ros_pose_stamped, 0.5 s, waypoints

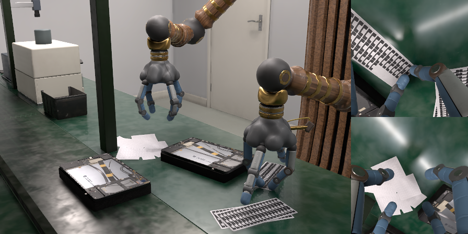R 581 -267 106, 0 0 -100, 0 100 0, 89, tips 0 -55 179, 54 0 179, 0 54 179, -54 0 179. L 559 198 18, 1 -1 -100, -39 92 -1, 9, tips 0 14 179, 143 0 160, 0 -14 178, -146 0 158. Camera 1280 827 478, -55 -79 -29, -82 57 -1
right_pose: {position: {x: 0.5810, y: -0.2671, z: 0.1060}, orientation: {x: 0.000, y: -1.000, z: -0.001, w: 0.001}}
right_gripper: {position: 0.0895}
right_thumb: {thumb_x: 0.0000, thumb_y: -0.0547, thumb_z: 0.1791}
right_index: {index_x: 0.0544, index_y: 0.0000, index_z: 0.1789}
right_middle: {middle_x: 0.0000, middle_y: 0.0544, middle_z: 0.1789}
right_ring: {ring_x: -0.0544, ring_y: 0.0000, ring_z: 0.1789}
left_pose: {position: {x: 0.5589, y: 0.1983, z: 0.0183}, orientation: {x: -0.200, y: 0.980, z: -0.003, w: 0.003}}
left_gripper: {position: 0.0089}
left_thumb: {thumb_x: 0.0000, thumb_y: 0.0144, thumb_z: 0.1787}
left_index: {index_x: 0.1434, index_y: 0.0000, index_z: 0.1600}
left_middle: {middle_x: 0.0002, middle_y: -0.0141, middle_z: 0.1784}
left_ring: {ring_x: -0.1458, ring_y: 0.0000, ring_z: 0.1576}

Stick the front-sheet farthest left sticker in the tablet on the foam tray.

right_pose: {position: {x: 0.5812, y: -0.2671, z: 0.1059}, orientation: {x: 0.000, y: -1.000, z: 0.000, w: 0.000}}
right_gripper: {position: 0.0901}
right_thumb: {thumb_x: 0.0000, thumb_y: -0.0541, thumb_z: 0.1782}
right_index: {index_x: 0.0549, index_y: 0.0000, index_z: 0.1786}
right_middle: {middle_x: 0.0000, middle_y: 0.0549, middle_z: 0.1786}
right_ring: {ring_x: -0.0549, ring_y: 0.0000, ring_z: 0.1786}
left_pose: {position: {x: 0.5576, y: 0.1987, z: 0.0138}, orientation: {x: -0.197, y: 0.980, z: -0.001, w: 0.000}}
left_gripper: {position: 0.0000}
left_thumb: {thumb_x: 0.0000, thumb_y: 0.0083, thumb_z: 0.1758}
left_index: {index_x: 0.1326, index_y: 0.0000, index_z: 0.1684}
left_middle: {middle_x: 0.0002, middle_y: -0.0059, middle_z: 0.1745}
left_ring: {ring_x: -0.1352, ring_y: 0.0000, ring_z: 0.1661}
